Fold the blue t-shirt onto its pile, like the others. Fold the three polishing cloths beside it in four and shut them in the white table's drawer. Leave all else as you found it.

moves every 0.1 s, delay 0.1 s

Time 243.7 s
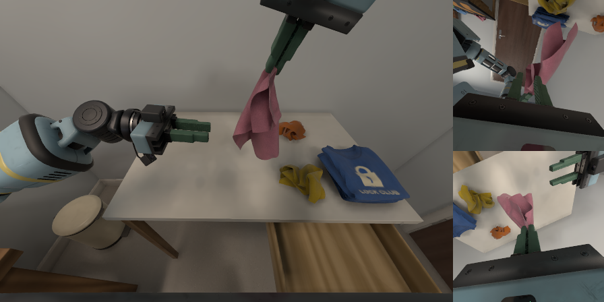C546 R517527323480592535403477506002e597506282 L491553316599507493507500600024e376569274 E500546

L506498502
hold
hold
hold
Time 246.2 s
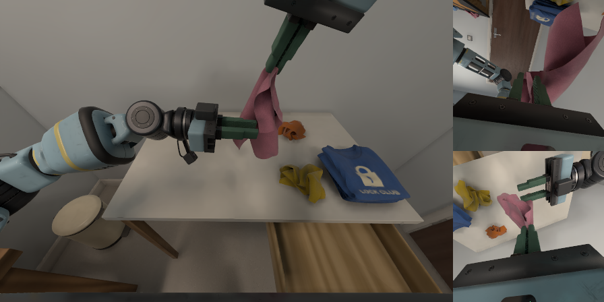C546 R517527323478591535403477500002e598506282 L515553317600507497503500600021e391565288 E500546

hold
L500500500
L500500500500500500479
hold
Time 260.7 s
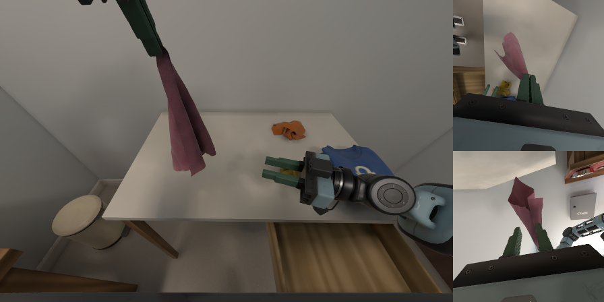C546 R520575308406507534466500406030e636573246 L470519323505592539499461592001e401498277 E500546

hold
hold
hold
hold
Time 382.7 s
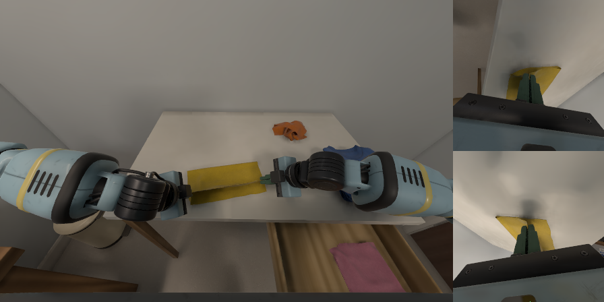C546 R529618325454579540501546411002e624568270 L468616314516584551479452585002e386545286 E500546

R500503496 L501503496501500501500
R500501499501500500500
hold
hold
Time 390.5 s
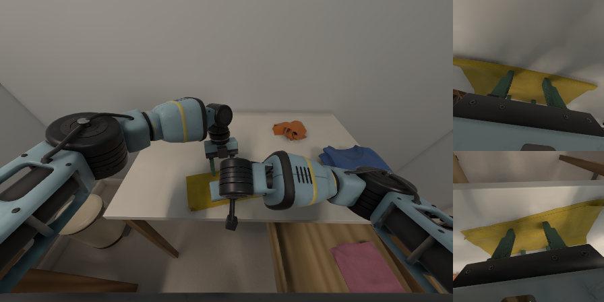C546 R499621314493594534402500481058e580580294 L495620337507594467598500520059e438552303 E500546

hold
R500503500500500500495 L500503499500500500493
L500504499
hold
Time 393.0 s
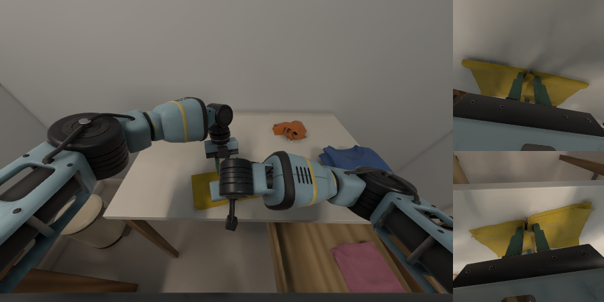C546 R499621314493594534402500481023e580580294 L496620337506594467598500520022e438553303 E500546

R500504500499500500494 L499504500500500500495
hold
R501503500
hold
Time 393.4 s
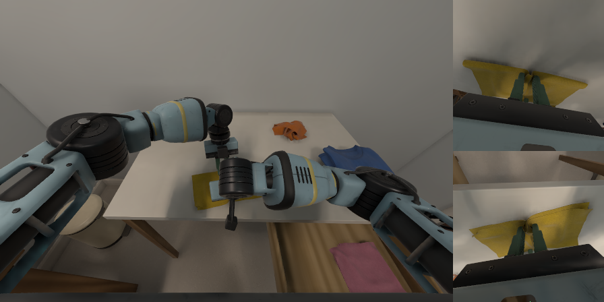C546 R499621314493594533402500481017e580580294 L496620337507594467598500520018e438553303 E500546

R500504500500500499493 L500504501500500500493
hold
L499504500
hold
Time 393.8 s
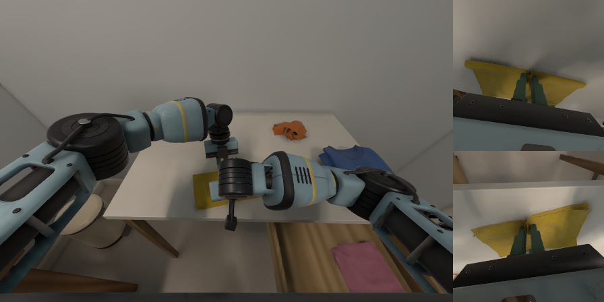C546 R499621314494594534402500481011e579580294 L496620337507594467598500520011e438553303 E500546

R501504499499500500494 L500504500500500500494
R501504499499500500494 L500504500500500500494
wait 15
R500504500
hold
hold
hold
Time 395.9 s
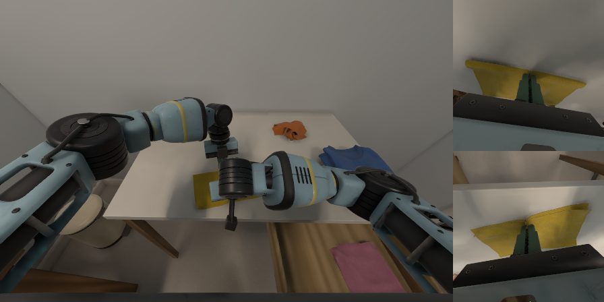C546 R499621314494594534402500481003e580580294 L496620337507594467598500520003e438553303 E500546

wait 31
R501500500 L500501500
R501495500 L500496500499501501500
R500488500 L500489501
R499483499500501500500 L500484500500501500500
R500482499 L499482500
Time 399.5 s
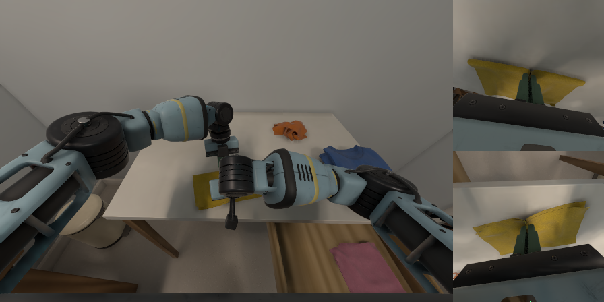C546 R499619314494594533402500481003e579579294 L496617337506594466598501519003e438552302 E500546

R500483500500501500500 L500482500500502500500
R500483500 L500482500
R500483500500501500500e499483506 L501483500500501500500
R500486500e500480507 L500486500500501500500
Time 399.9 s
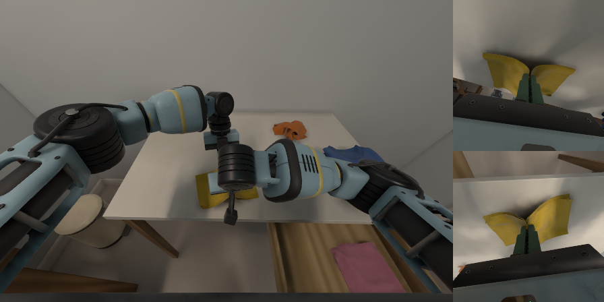C546 R499611314494594533402500483003e578576296 L495609337505594466599501517003e437548303 E500546

R500490500500501500500e501485505 L500490500
R500495500e500493502
L500499501
hold
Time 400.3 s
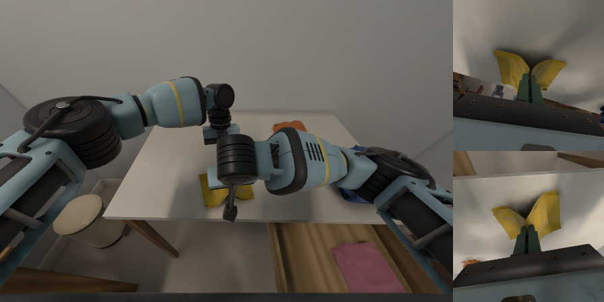C546 R499606314495594534401500484003e578569298 L496605337505594466599500516003e437545303 E500546

hold
L500500500
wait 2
Le499507500
Le498514500
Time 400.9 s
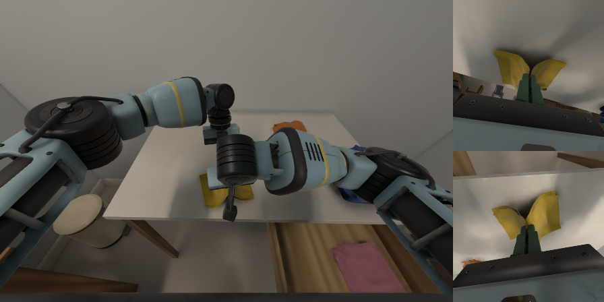C546 R499606314494594534401500484003e578569298 L496605337505594466599501516003e438545303 E500546

Le499516500
L500500500e500514500
R500495500 L500495500e500506500
R500488500e501486504 L500488500
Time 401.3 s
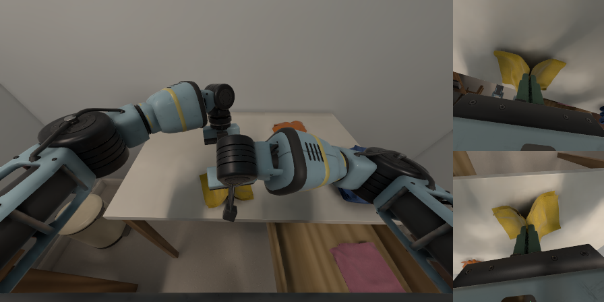C546 R499606314495594534401500484003e578569298 L496605337505594466599500516003e437551302 E500546

R500479500500499500500e502475506 L499479500500499500500
R501473500e502470505 L499473500
R501471499499498500500e503467504 L499470500500498500500
R501472499500496500500e503472502 L500471500500496499500
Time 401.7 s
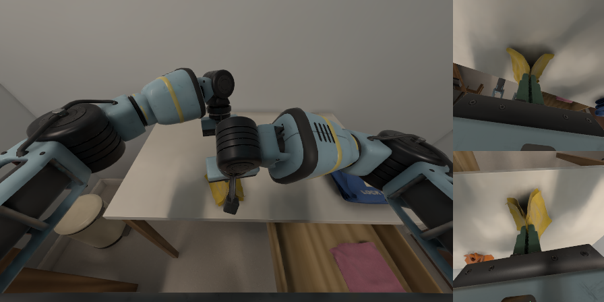C546 R499596314494594534402500483003e579560300 L495595337505594466599500517003e436548303 E500546

R503477498500493500500e507484500 L501477498500493500500
R506482497500489500500e511490498 L502481496500489500500
R510485495499486500500 L503484493499486500500
R513484494500486500500 L504484490500485500500
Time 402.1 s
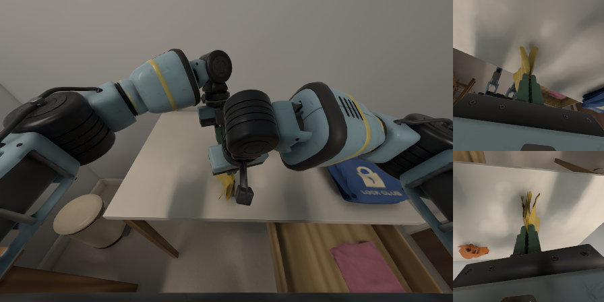C546 R501587313489594533405500469003e582551300 L496585335510594467595500530003e434543302 E500546

R516485492500486500500 L505485487500486500500
R518486490500486500500 L506486486500486500500
R520489490499486500500 L507488484499486500500
R521492490499486499500 L508491484499486500500
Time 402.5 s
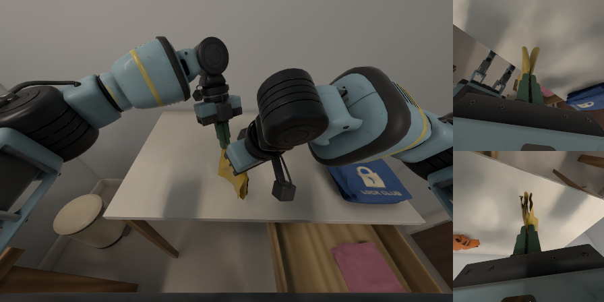C546 R509580309482594530414500449003e592549297 L498578330517594471586500551003e427541302 E500546

R521495490500486499500 L508494484500486500500
R520498491500486500500 L509497484500486500500e490494498
R521499491499486500500 L511499484500486500500
R523500491499486500500 L513500484500486500500
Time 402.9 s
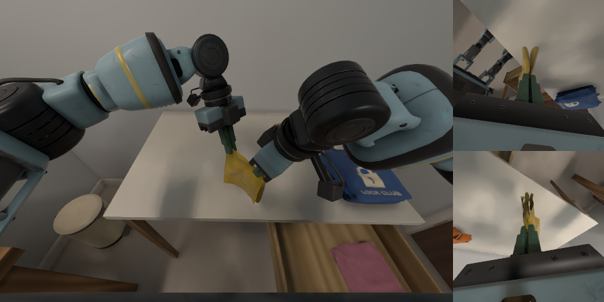C546 R518578306476594525427500432003e603550291 L502576322524594475573500568003e422539301 E500546

R524501490500486500500 L516501482499486501500
R526500490500486499500 L518500481499486501500
R528500490500486499500 L520500480500486500500
R528500490500486500500 L521500479500486500500
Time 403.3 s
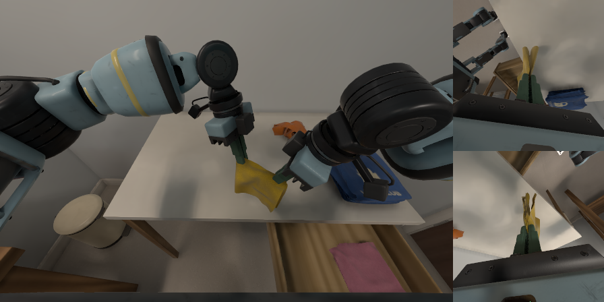C546 R529578301472594519443500418003e615552283 L510577314528594480557501582003e422538301 E500546

R528500490499486500500 L522500479500486501500e509490500
R527500489499486499500 L522500480500486501500e512489500
R526500490500486499500 L521500481500486500500e512491500
R525500491500486500500 L520500483500487500500e513490500
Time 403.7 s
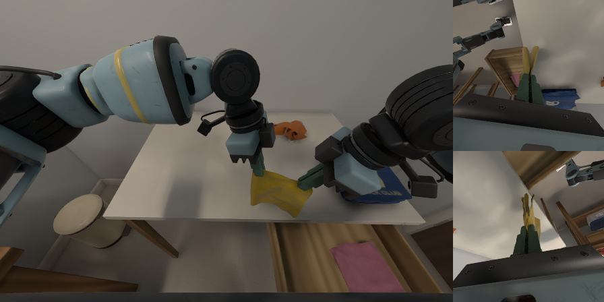C546 R541578297468594513463500407003e627553271 L520576305532594486538501593003e425534301 E500546

R525501490500489500500 L521501483500489501500
R526503489500491499500 L523502482501491501500
R527505489501493499500 L524505482501492500500
R526507489501494499500 L523508482501493500500
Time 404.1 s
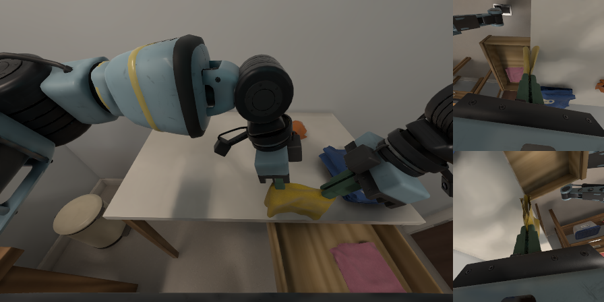C546 R552579292466594508479500402003e635553258 L530577297534594493522500598003e433530301 E500546

R525509490501494499500 L523510483501494500500
R525511490501494500500 L523511483501494500500
R524514490500493500500 L522514484501493501500e526494496
R523516491501493499500 L521516485501492501500e525496496
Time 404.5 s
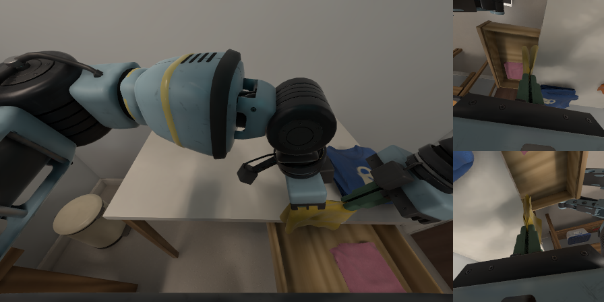C546 R563583287465594506488502401003e642551241 L540581289535594497512499599003e443529300 E500546

R519520494502493499500 L518520490502492500500e522502497
R514524497502494499500 L513524494502494500500e517505498
R510528499502497499500 L508529498502496501500e513515501
R507529501502499499500 L505530500503498501500
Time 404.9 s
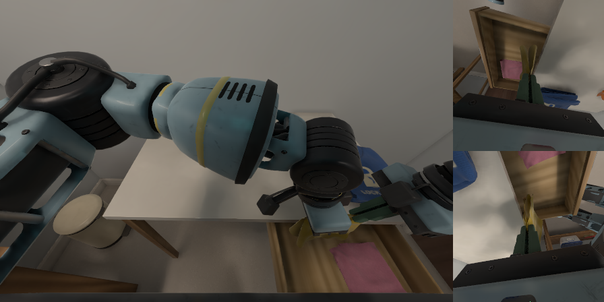C546 R570592285465594504498504400003e644548229 L547590285535594503501497600003e452529299 E500546

R504526502 L502527501
R502520502501501500500 L500520502502500500500
R501511502 L500512501
R501504501501500499500
